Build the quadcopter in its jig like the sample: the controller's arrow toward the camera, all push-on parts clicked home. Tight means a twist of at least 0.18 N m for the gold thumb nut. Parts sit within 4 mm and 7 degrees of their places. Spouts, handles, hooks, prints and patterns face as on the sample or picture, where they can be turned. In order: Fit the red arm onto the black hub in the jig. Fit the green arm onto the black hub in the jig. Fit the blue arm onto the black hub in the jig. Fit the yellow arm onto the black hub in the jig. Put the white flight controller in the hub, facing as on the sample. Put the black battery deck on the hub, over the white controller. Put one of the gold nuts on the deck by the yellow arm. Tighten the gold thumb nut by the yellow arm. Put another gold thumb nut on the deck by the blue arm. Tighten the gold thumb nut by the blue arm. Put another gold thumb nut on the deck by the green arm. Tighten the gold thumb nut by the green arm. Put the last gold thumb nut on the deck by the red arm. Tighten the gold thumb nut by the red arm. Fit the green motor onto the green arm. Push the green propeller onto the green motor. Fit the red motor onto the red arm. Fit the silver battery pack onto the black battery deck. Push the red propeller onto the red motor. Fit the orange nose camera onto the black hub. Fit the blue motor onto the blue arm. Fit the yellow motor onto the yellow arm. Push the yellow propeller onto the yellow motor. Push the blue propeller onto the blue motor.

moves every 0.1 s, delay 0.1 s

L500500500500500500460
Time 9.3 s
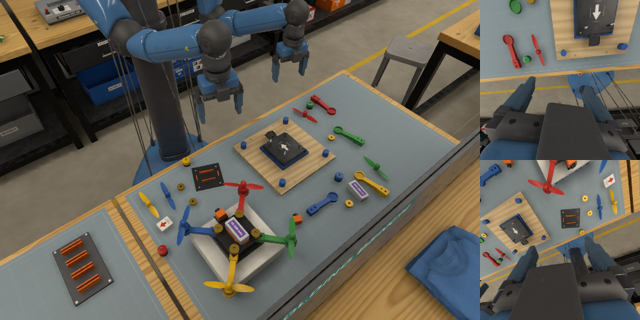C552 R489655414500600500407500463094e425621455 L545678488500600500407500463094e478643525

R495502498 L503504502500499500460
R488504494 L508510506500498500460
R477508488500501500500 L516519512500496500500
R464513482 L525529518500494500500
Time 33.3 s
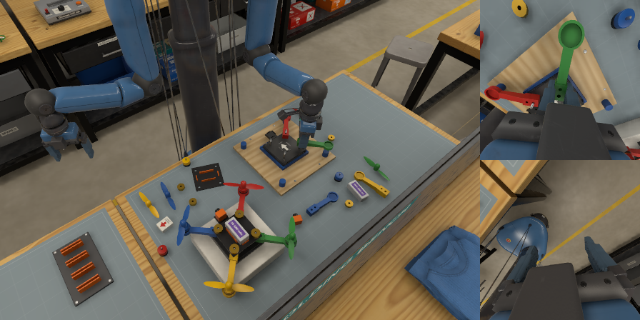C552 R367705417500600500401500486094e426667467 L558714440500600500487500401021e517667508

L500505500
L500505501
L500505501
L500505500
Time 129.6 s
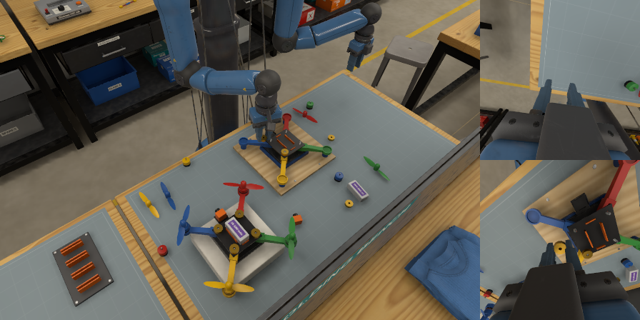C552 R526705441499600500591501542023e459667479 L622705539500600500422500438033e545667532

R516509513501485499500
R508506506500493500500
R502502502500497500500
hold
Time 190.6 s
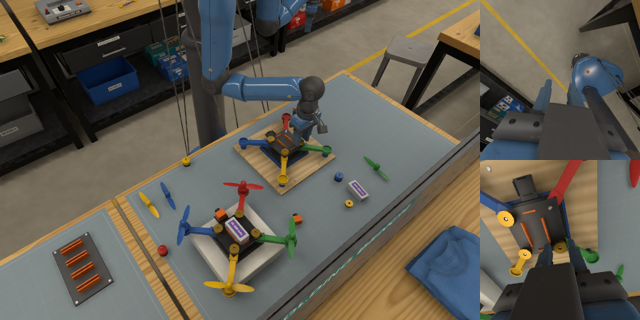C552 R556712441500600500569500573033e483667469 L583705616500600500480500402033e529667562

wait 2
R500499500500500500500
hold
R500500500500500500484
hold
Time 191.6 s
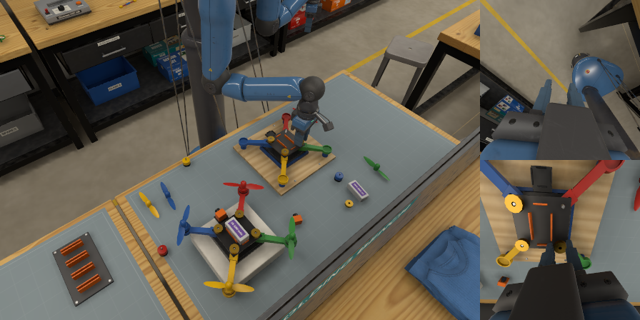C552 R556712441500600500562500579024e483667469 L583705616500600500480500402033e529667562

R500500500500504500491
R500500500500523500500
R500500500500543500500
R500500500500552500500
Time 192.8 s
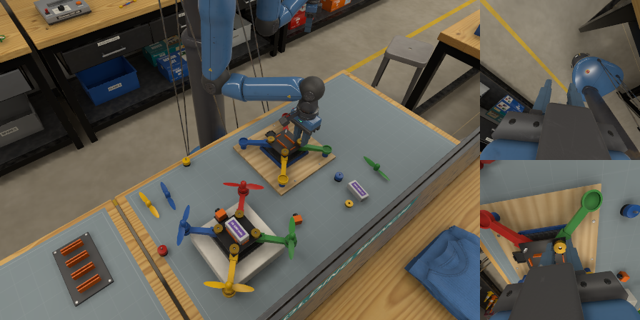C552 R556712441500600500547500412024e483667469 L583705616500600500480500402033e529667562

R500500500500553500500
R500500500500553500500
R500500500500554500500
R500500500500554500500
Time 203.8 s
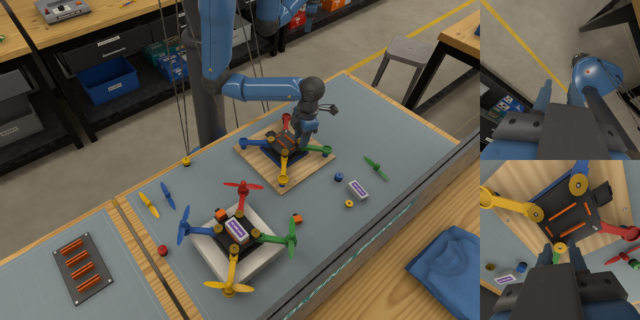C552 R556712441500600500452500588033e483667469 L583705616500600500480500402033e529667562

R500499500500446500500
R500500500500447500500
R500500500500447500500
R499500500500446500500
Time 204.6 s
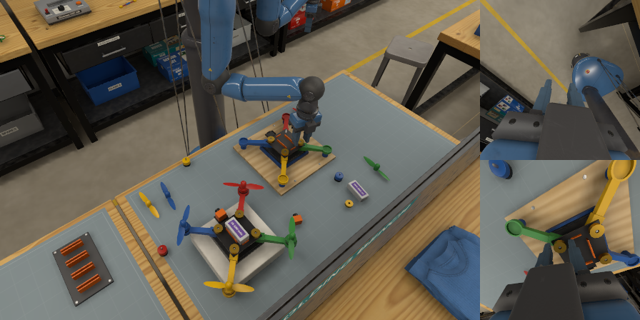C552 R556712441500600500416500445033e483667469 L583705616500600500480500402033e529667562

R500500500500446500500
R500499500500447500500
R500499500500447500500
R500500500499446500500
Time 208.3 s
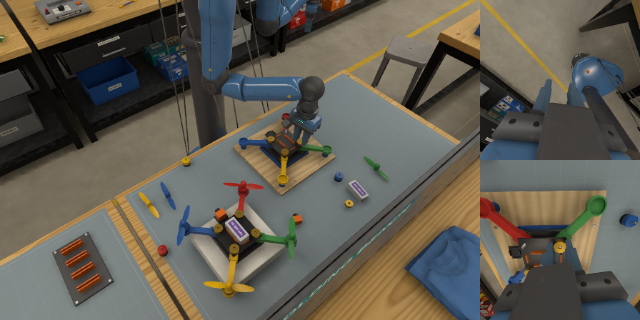C552 R556712441500600500559500419023e483667469 L583705617500600500480500402033e529667562

R500500500500552500500
R500500500500552500500
R500500500500552500500
R500500500500553500500
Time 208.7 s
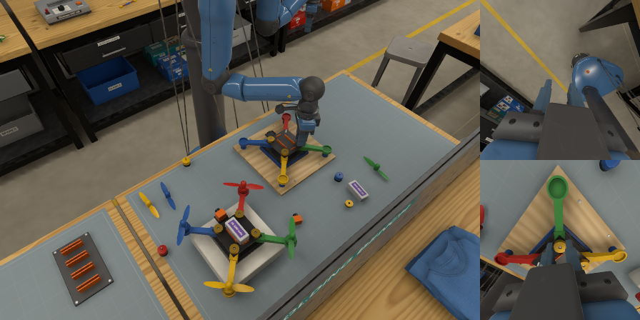C552 R556712441500600500484500401023e483667469 L583705617500600500480500402033e529667562

R500500500500553500500
R500500500500552500500
R500500500500552500500
R500500500500552500500
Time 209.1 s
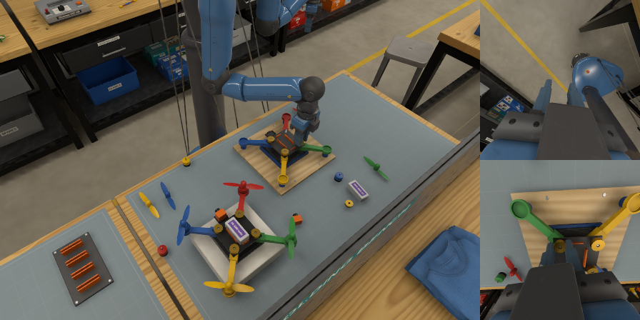C552 R556712441500600500418500443023e483667469 L583705617500600500480500402033e529667562

R500500500500552500500
R500500500500553500500
R500500500500549500500
R500500500500530500500
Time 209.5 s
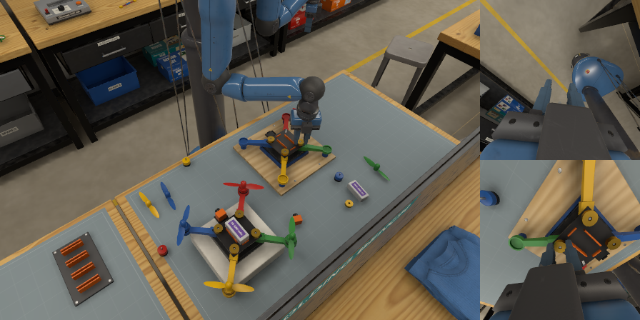C552 R556712441500600500402500520023e483667469 L583705617500600500480500402033e529667562

hold
R500500500500502500500
hold
R500500500500502500492
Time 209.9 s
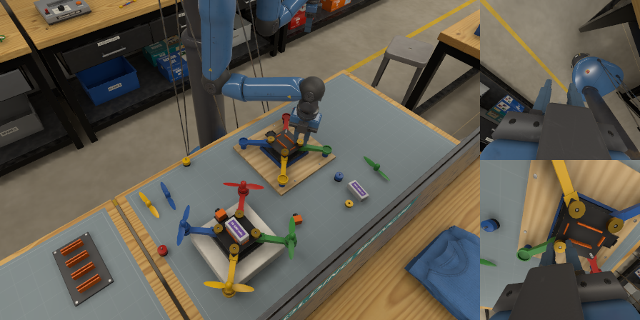C552 R556712441500600500407500536023e483667469 L583705616500600500480500402033e529667562

R500500500500508500500
R500500500500515500500
R500500500500518500500
R500500500500518500500
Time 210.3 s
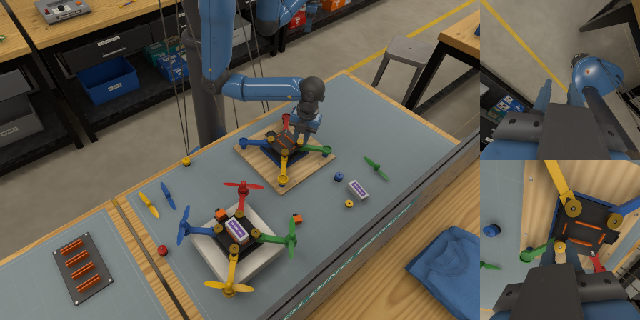C552 R556712441500600500413500549023e483667469 L583705616500600500480500402033e529667562

R500500500500518500500
R500500500500518500500
R500500500500519500500
R500500500500518500500
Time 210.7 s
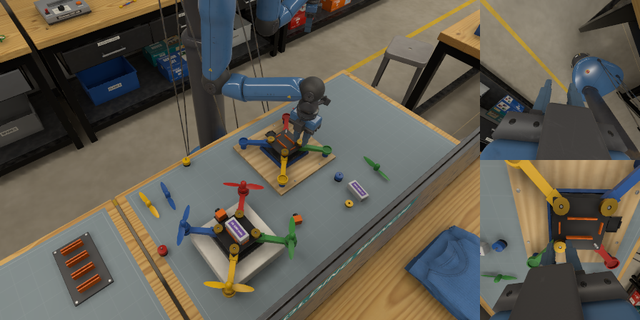C552 R556712441500600500426500567023e483667469 L583705616500600500480500402033e529667562

R500500501500514500500
R500500501500510500500
R500500500500498500500
hold
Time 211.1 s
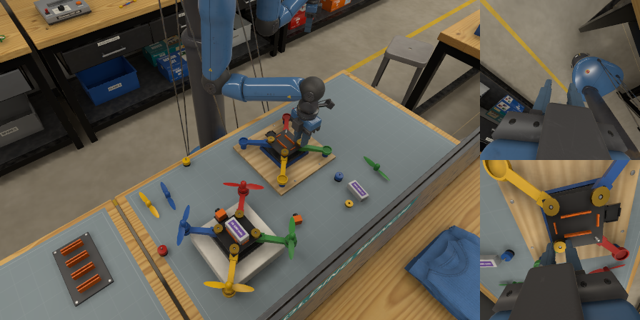C552 R556712441500600500440500580023e483667469 L583705616500600500480500402033e529667562

hold
R500500500500500500500
hold
R500500500500502500500
R500500500500511500500
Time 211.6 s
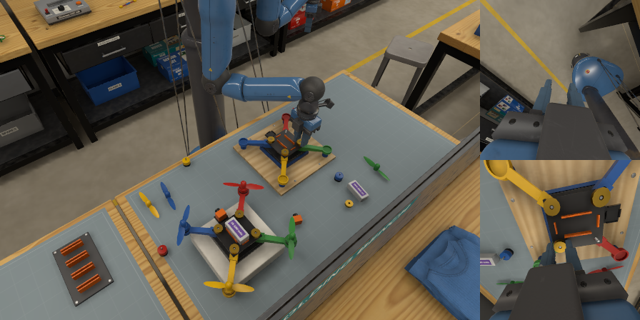C552 R556712441500600500438500578023e483667469 L583705616500600500480500402033e529667562

R500500500500518500500
R500500500500515500500
hold
hold
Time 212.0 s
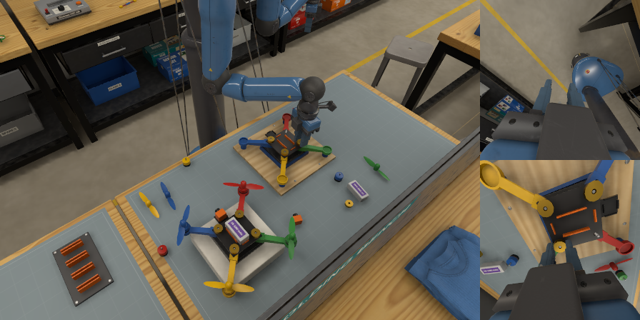C552 R556712441500600500452500587023e483667469 L583705616500600500480500402033e529667562

R500500500500502500523
hold
hold
hold
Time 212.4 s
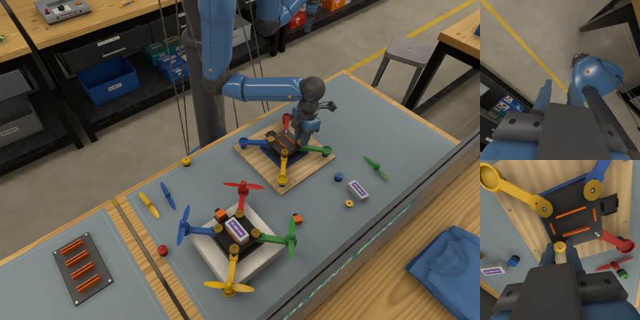C552 R556712441500600500452500588038e483667469 L583705616500600500480500402033e529667562

hold
hold
R500498500
R500490500
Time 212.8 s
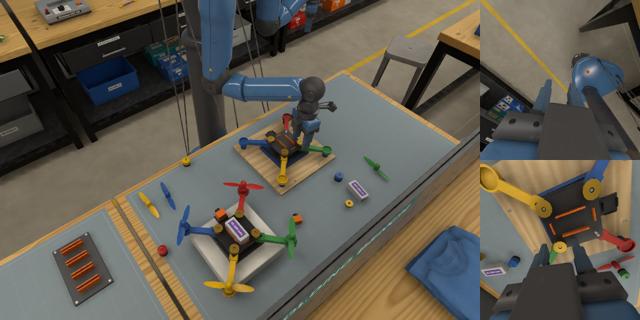C552 R556712441500600500453500588046e483667469 L583705616500600500480500402033e529667562

R501483498500497500500
R506483490500485500500
R512485482500473500500
R515491478500467500500
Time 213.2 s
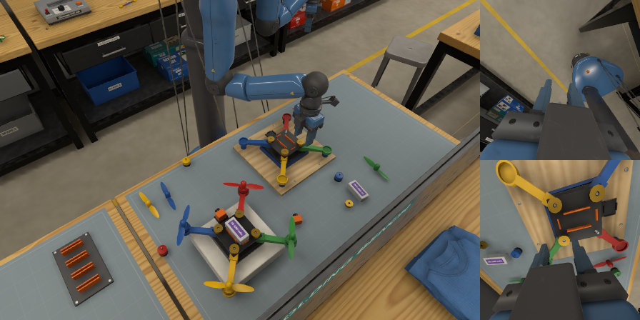C552 R559705436500600500435500576046e489667467 L583705617500600500480500402033e529667562

R515498477500466500500
R515500477500466500500
R515499478500466500500
R515499478500466500500
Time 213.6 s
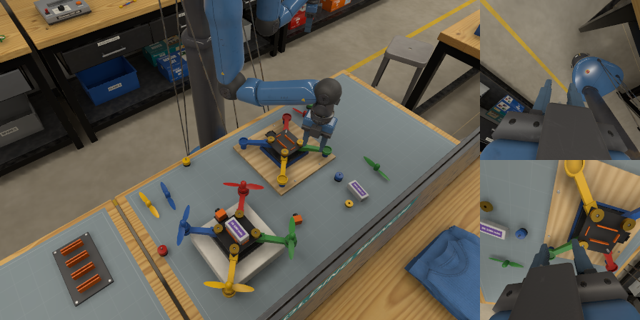C552 R566704426500600501406500533046e498667462 L583705616500600500480500402033e529667562

R514500478499466500500
R515500477499466500500
R515499477500466500500
R515499477500466500500
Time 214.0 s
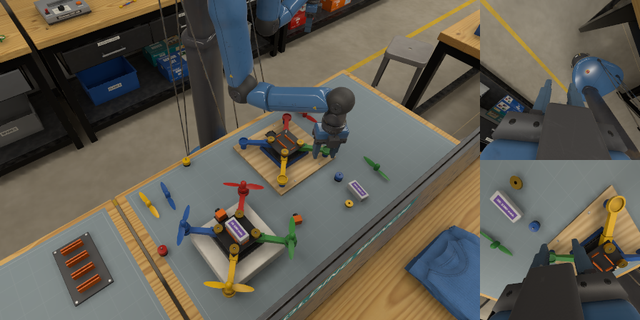C552 R572704418500600500401500488046e505667458 L583705617500600500480500402033e529667562

R515500478500466500500
R515500478500466500500
R515499478499466499500
R514499477499466499500
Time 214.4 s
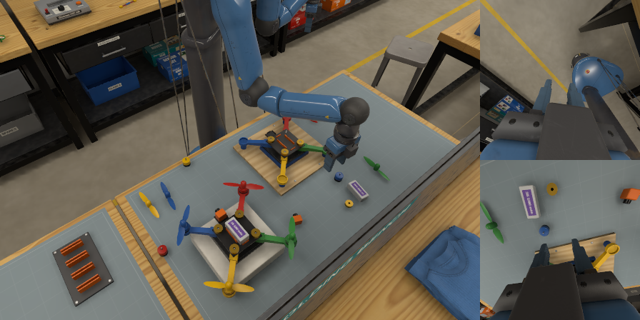C552 R580704407500600500424500435046e516664450 L583705616500600500480500402033e529667562

R514500477500466500500
R515500478500466500500
R515500478500466500500
R515501478499466500500
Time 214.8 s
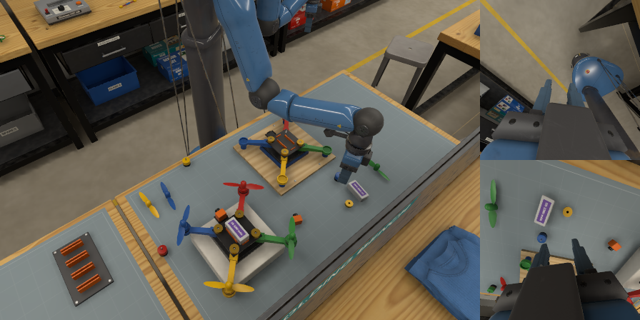C552 R587704396500600501467501405046e523659443 L583705616500600500480500402033e529667562

R514505478499468500500
R512519482500473500500
R509531486500479500500
R504531492500488499500
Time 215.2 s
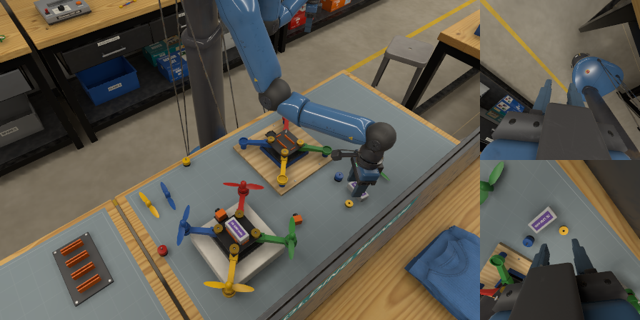C552 R592712388499600500509501400046e529655437 L583705616500600500480500402033e529667562

R501523498499496499500
R500512501
hold
hold
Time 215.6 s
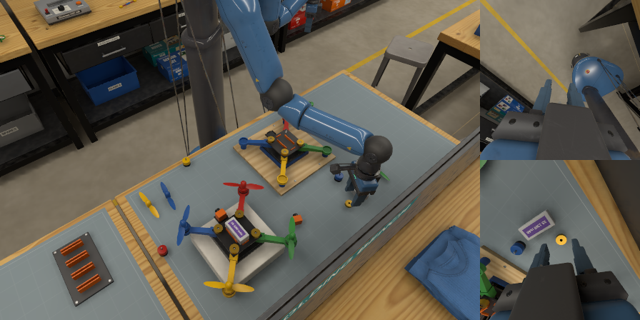C552 R593718388500600500512500401046e530655437 L583705616500600500480500402033e529667562

hold
R499509499
R499518498501500500500
R499520498
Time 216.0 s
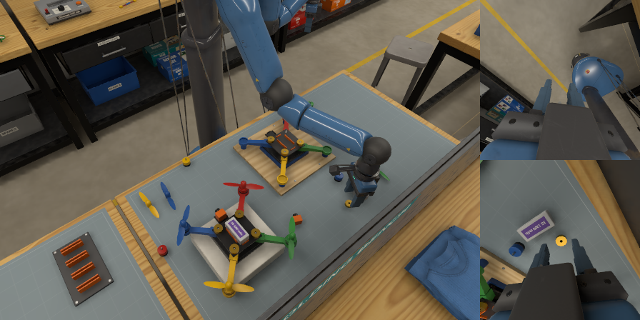C552 R592722388500600500512500401046e530655436 L583705617500600500480500402033e529667562

R499518499
R499511500
hold
hold
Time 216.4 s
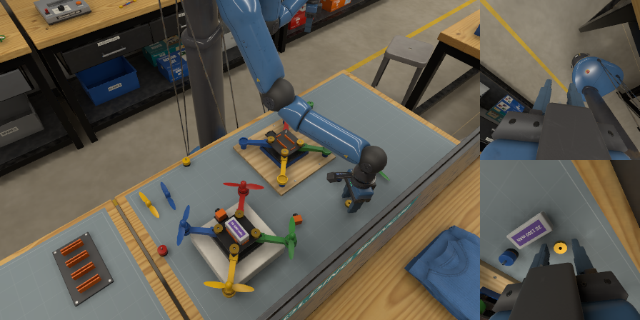C552 R592727387500600500512501401046e531654436 L583705617500600500480500402033e529667562

R500500500500500500460
R500500500500500500460
R500500500500500500460
hold
R500499500500500500460
R500499500500500500469
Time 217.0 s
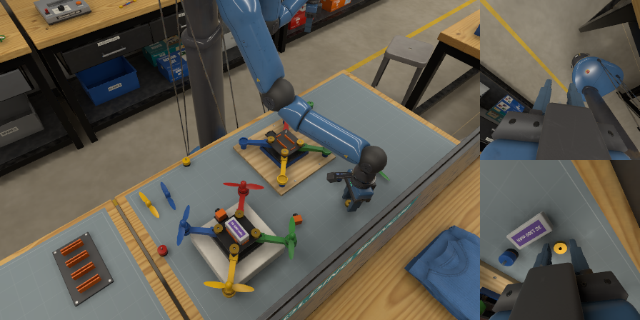C552 R592728387500600501512501401024e531654436 L583705616500600500480500402033e529667562

hold
hold
R500498500
R500491500
R499481501500499500500
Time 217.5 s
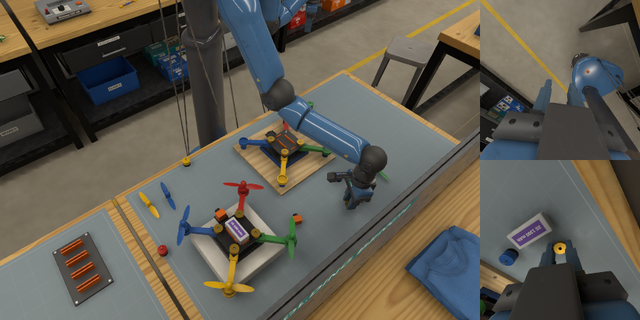C552 R592727387500600501512501401023e530654436 L583705616500600500480500402033e529667562

R495467507500493500500
R490458514500486500500
R484461524500478500500
R479469532500471500500
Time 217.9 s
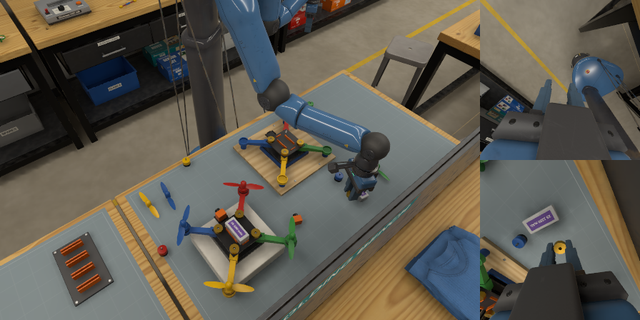C552 R589712391501600500527500404023e524659441 L583705616500600500480500402033e529667562

R476480535500467501500
R476488536501465501500
R476493536501465501500
R476497536500465500500
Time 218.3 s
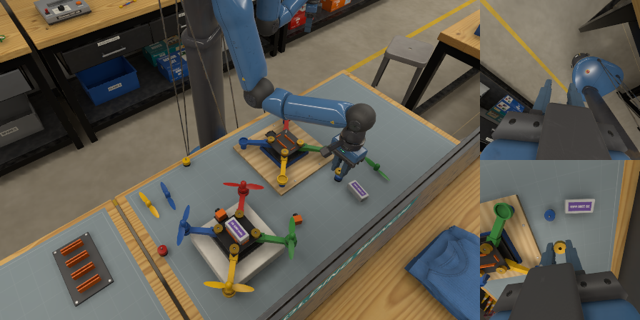C552 R579703407500600500570500429023e513664452 L583705617500600500480500402033e529667562

R476499536500465500500
R476500535500466501500
R476500535501466501500
R476500536501466500500
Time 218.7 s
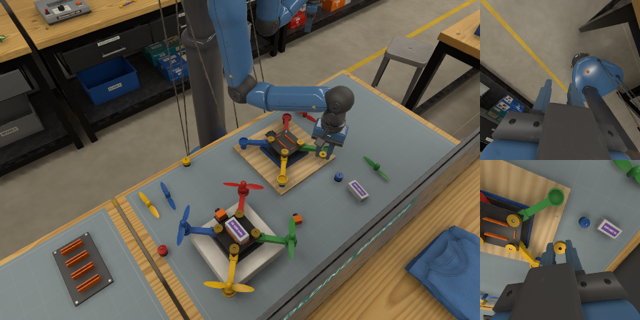C552 R568703422500600499597500475023e500667461 L583705617500600500480500402033e529667562

R476501536500466500500
R476501535500466500500
R477501535501466500500
R477502535501466500500
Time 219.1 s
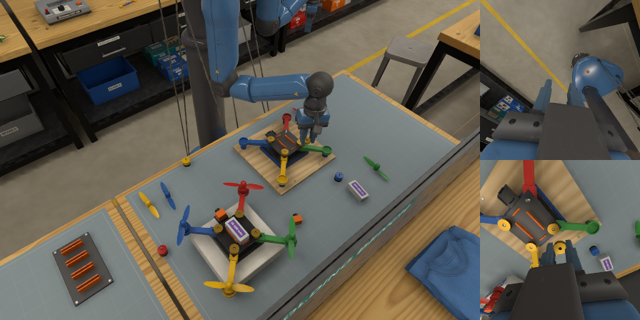C552 R557703438500600499596500527023e484667469 L583705616500600500480500402033e529667562

R477504535500467500500
R478506533500469500500
R483509524501476500500
R490509515501485500500
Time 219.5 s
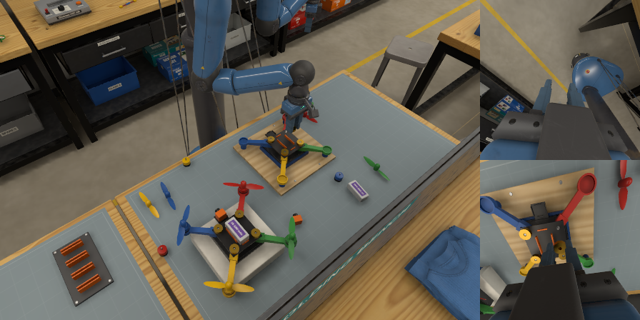C552 R547705453500600499572500569023e470664470 L583705617500600500480500402033e529667562

R496506507501493500500
hold
R500500500
hold
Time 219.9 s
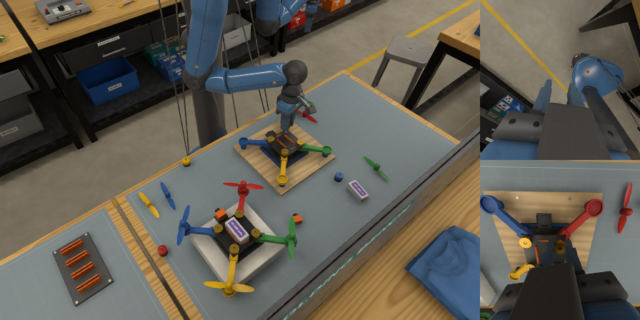C552 R545708455500600501565499576023e468664470 L583705616500600500480500402033e529667562

hold
R500502500
R501504499
R501505499
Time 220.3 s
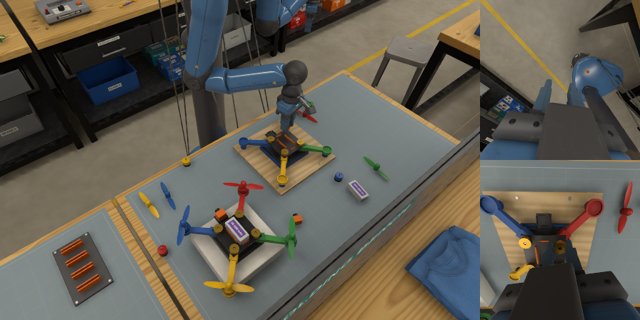C552 R545708455500600501565499576023e468664470 L583705617500600500480500402033e529667562

R500505500499500500500
R500504500
R500504500
R500504500
